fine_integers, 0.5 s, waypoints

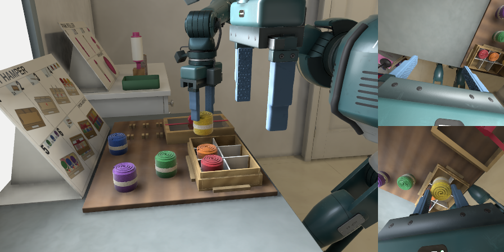R 409 -155 134, 0 1 -100, -71 -70 0, 49. L 399 196 254, 0 0 -100, 0 -100 0, 110. Base. Camera 527 539 357, -11 -93 -34, -99 13 -3
40906,-15534,13357,-28935,12063,58,4948,39904,19641,25399,31409,28,4,11000,0,0,0

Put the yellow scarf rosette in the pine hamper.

40722,-15691,8754,-28957,12007,126,3970,39903,19641,25399,31405,25,11,11000,-64,-22,1
